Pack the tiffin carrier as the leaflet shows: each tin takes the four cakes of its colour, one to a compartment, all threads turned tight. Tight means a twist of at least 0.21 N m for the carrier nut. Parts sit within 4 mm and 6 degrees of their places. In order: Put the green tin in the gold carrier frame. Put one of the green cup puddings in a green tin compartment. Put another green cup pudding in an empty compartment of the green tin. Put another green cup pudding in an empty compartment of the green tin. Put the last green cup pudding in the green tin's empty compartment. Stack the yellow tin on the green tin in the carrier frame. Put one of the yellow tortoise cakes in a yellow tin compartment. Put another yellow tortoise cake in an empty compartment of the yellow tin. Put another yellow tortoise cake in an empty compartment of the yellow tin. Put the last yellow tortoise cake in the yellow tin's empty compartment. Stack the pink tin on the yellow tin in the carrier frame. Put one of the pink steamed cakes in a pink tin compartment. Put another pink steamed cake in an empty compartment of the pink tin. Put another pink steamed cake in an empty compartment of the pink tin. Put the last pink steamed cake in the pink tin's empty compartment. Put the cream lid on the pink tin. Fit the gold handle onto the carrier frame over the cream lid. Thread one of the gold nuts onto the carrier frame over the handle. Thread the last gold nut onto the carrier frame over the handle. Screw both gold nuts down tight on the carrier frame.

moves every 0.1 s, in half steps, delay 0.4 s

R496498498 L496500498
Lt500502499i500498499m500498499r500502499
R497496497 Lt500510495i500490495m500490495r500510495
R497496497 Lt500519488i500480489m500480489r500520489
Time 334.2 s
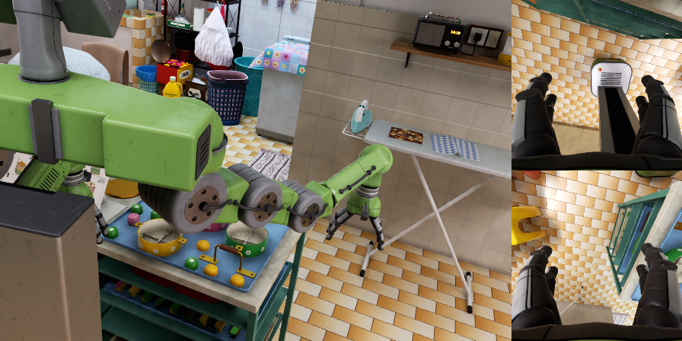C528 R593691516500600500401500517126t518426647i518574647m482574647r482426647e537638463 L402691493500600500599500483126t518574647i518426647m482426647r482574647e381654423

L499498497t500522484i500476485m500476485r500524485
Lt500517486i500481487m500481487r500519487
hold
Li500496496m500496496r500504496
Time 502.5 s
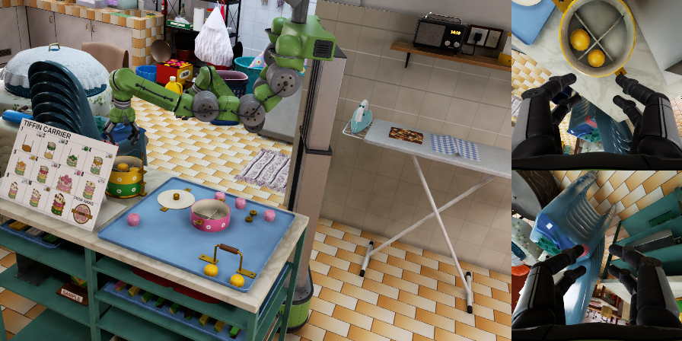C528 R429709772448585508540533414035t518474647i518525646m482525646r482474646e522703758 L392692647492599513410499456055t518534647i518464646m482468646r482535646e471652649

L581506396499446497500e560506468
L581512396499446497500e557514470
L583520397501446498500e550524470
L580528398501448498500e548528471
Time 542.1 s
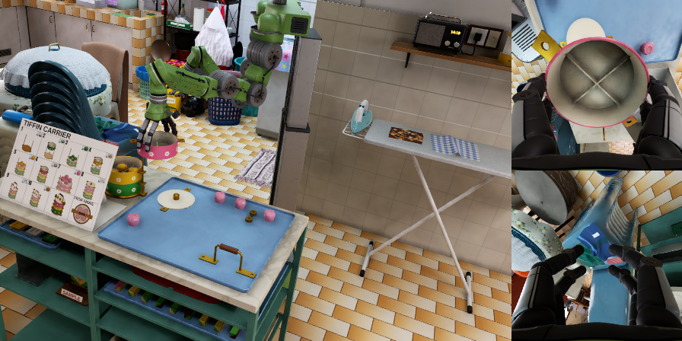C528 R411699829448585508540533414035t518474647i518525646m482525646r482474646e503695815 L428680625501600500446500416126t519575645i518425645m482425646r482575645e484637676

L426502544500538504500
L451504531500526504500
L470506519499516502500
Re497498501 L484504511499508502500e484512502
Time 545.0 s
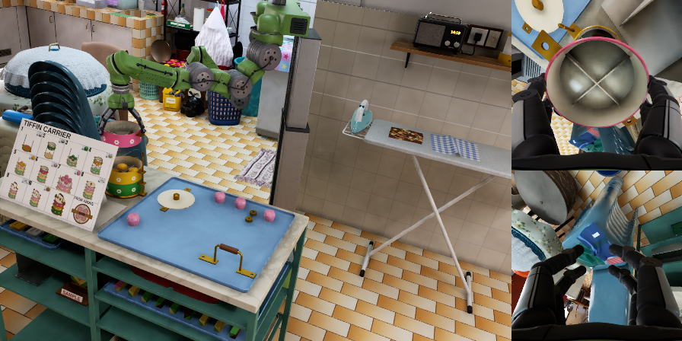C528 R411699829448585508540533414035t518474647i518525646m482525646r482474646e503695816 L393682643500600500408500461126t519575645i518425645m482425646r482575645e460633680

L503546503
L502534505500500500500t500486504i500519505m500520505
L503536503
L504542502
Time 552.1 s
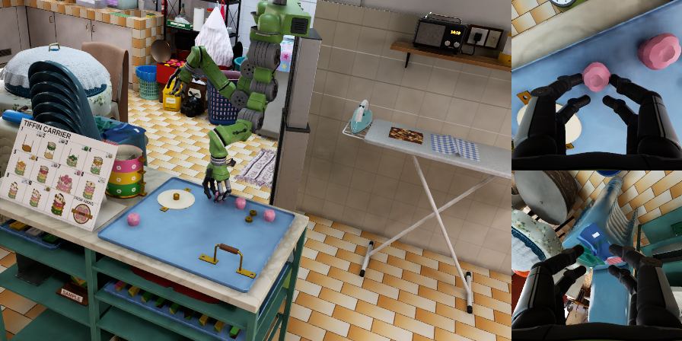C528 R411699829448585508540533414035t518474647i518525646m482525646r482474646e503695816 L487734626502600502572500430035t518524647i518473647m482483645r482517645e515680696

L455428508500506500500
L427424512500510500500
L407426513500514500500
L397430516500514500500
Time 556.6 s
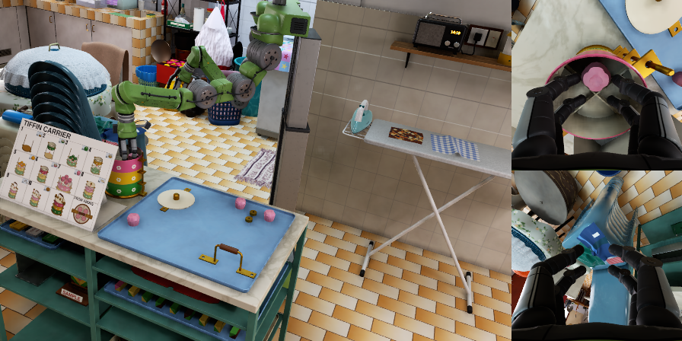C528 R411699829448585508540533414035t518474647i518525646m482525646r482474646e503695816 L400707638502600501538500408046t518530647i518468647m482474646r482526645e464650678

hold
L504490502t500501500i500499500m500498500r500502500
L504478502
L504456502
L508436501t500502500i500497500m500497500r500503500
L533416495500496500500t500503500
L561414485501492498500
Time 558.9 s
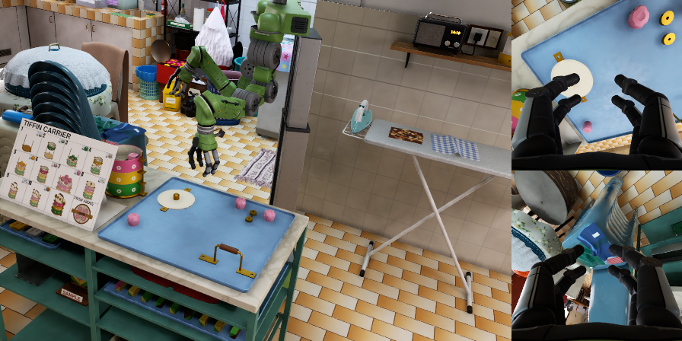C528 R411699829448585508540533414035t518474647i518525646m482525646r482474646e503694815 L477702617501600502570501429051t518534647i518467646m482467646r482533646e508656684

L623540469501482498500
L619540469500484500500
L604534472498486499500e531506479
L584526478496488498500e526504481
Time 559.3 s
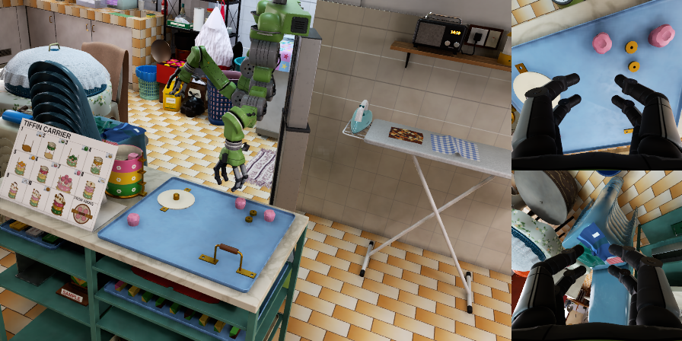C528 R411699829448585508540533414035t518474647i518525646m482525646r482474646e503694815 L503711610501600502579501439051t518534647i518467646m482467646r482533646e516661683

L561518485499492497500e519504487
L541514492499494497500e513504490
L524506495e506500496
L512502499498498499500
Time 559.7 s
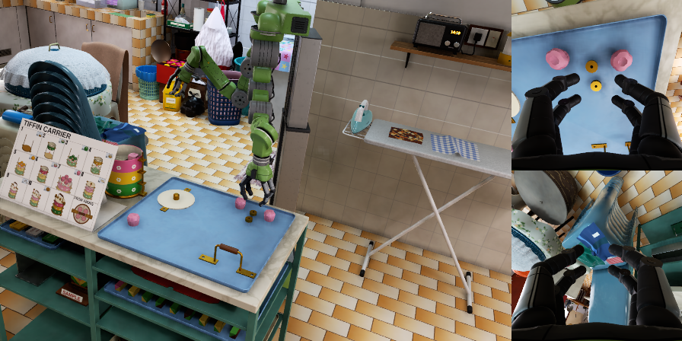C528 R411699829448585508540533414035t518474647i518525646m482525646r482474646e503694815 L527719603500600503586501449051t518534647i518467646m482467646r482533646e524663678

hold
hold
hold
hold
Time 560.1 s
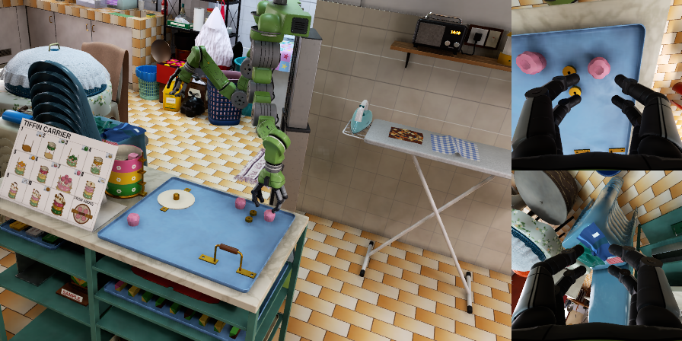C528 R411699829448585508540533414035t518474647i518525646m482525646r482474646e503695816 L537723601501600503588500453051t518534647i518467646m482467646r482533646e527664676

hold
L501510503
L503522503
L503534503
L501544503
L501540503
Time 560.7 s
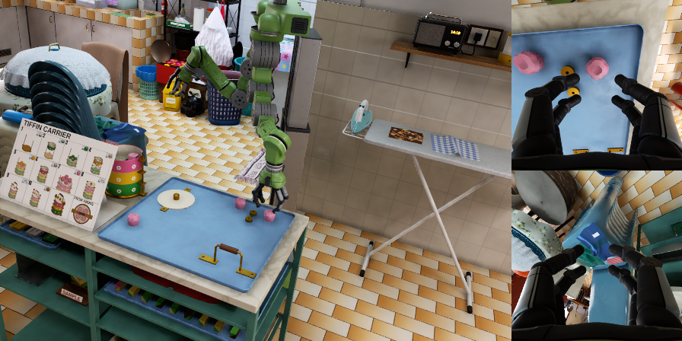C528 R411699829448585508540533414035t518474647i518525646m482525646r482474646e503695815 L537723601501600502588500453051t518534647i518467646m482467646r482533646e527664676

L501526503t500497500i500503500m500503500r500498500
L502512501t500491500i500508500m500508500r500492500
L502506501t500488500i500512500m500512500r500489500
Lt500487500i500512500m500512500r500489500
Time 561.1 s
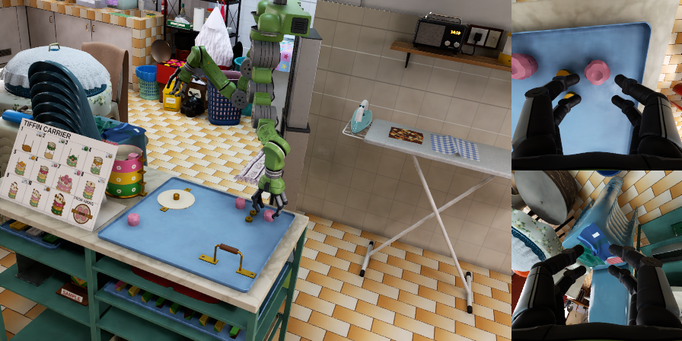C528 R411699829448585508540533414035t518474647i518525646m482525646r482474646e503695815 L537730601501600503588500453051t518534647i518467646m482467646r482533646e527667676

Lt500500499i500499500m500511500r500489500
L501500503t500496498i500507498m500501499r500499499
Lt500494497i500511496m500502498r500498498
Li500510497
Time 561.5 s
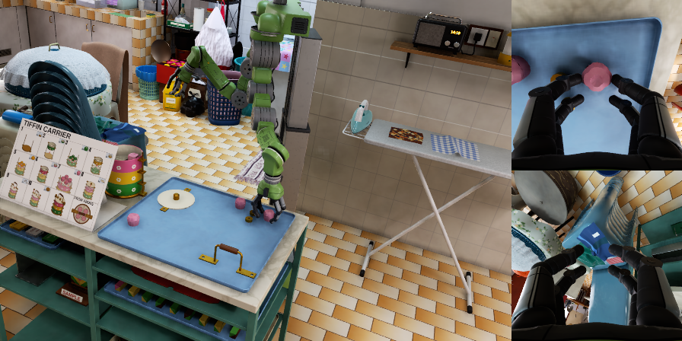C528 R411699829448585508540533414035t518474647i518525646m482525646r482474646e503695815 L537734601501600503588500453039t518527647i518472647m482474647r482526646e527668676

Lt500492498i500511498m500503499r500497499
hold
Li500510498
L501496503
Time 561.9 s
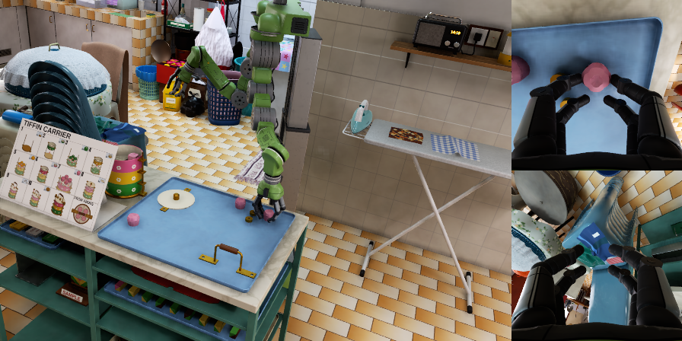C528 R411699829448585508540533414035t518474647i518525646m482525646r482474646e503695815 L537734601501600502588500453037t518525647i518473647m482481646r482519645e527668676

L499484502500502500500
L494468504500508500500
L472448509500522500500
L447436516500540500500
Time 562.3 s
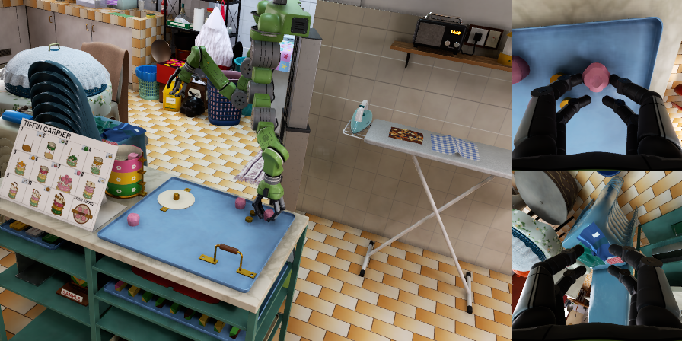C528 R411699829448585508540533414035t518474647i518525646m482525646r482474646e503695815 L537734601501600502588500453034t518524646i518474647m482484645r482517644e527668676

L418436523502562501500
L394444527502580501500
L384452530502588501500
L381454531502590501500
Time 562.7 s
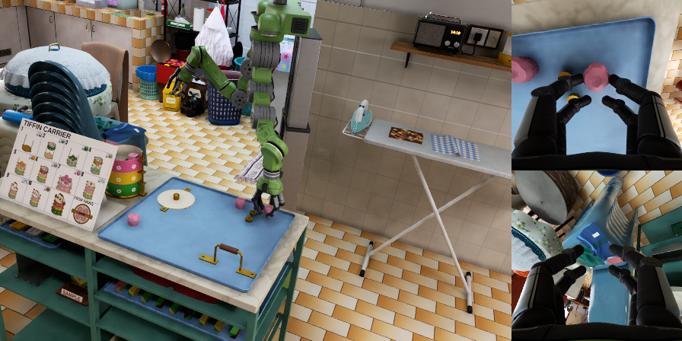C528 R411699828448585508540533414035t518474647i518525646m482525646r482474646e503695815 L534728602502600502585500447033t518524646i518474647m482484645r482516644e526666677

L381456531502590501500
L384456530502590501500e465484509
L384454530502590501500e464490502
L384452530501590503500e461488498
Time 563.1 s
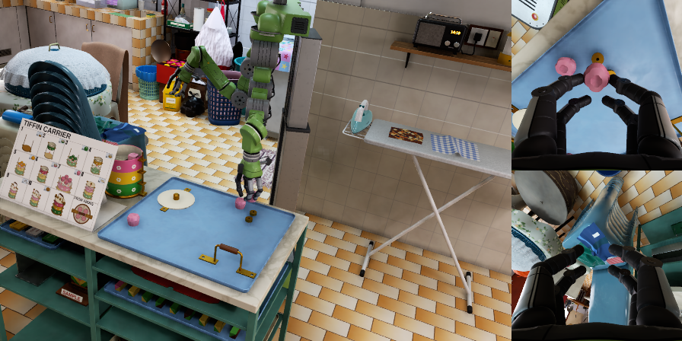C528 R411699829448585508540533414035t518474647i518525646m482525646r482474646e503695815 L514716606503600501546499411033t518523646i518475647m482484645r482516644e519661682

L382454529501588503500e459482495
L384456530501588503500e456480491
L384454530502590501500
L384452530502590501500
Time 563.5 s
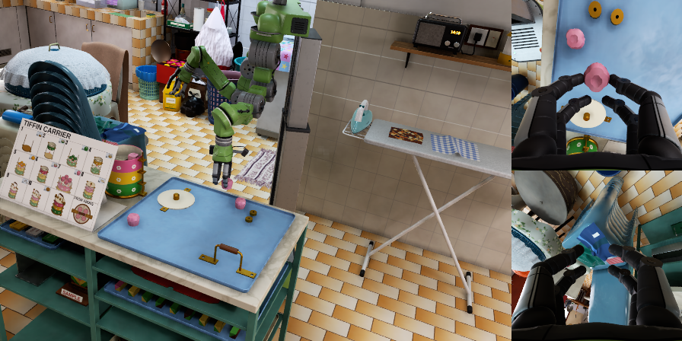C528 R411699829448585508540533414035t518474647i518525646m482525646r482474646e503695815 L489707612504600499481500402032t518523646i518475647m482484645r482516644e512658684

L386452531499588502500
L387454529498588504500
L387454529501588503500
L384456530501588503500
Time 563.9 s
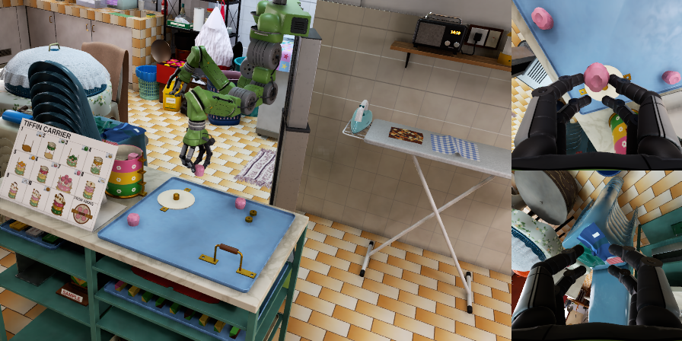C528 R411699829448585508540533414035t518474647i518525646m482525646r482474646e503695815 L463697618503600498425501434032t518523646i518475647m482484645r482516644e502653683

L382462529499590502500e428464486
L381474531499592502500e423476486
Re496502500 L381486531501592503500e421484487
L384496530500590504500e422482489
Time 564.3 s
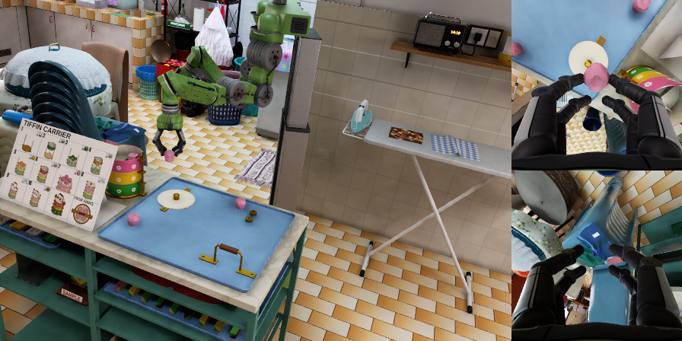C528 R411699829448585508540533414035t518474647i518525646m482525646r482474646e503695815 L438688624501600498400501494032t518523646i518475647m482484645r482516644e489643680

Re497498501 L400504524500578504500e433484494
Re498496499 L421508520498562504500e445492495
L446504513498544504500e461494498
L467504510498528504500
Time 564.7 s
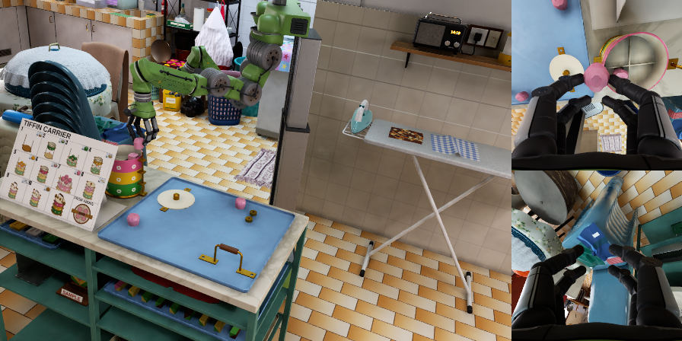C528 R411699829448585508540533414035t518474647i518525646m482525646r482474646e503695816 L412683630500600498418501558032t518523646i518475647m482484645r482516644e473636677

L482502505500514504500
L493500501498508504500
L499498502
hold
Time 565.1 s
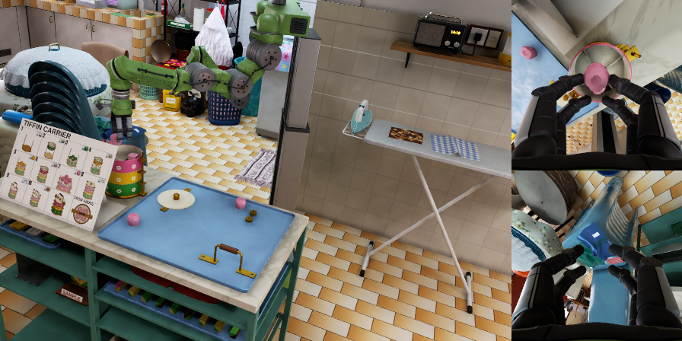C528 R411699829448585508540533414035t518474647i518525646m482525646r482474646e503695816 L394684635499600499454501589032t518523646i518475647m482484645r482516644e460632676

hold
hold
hold
hold
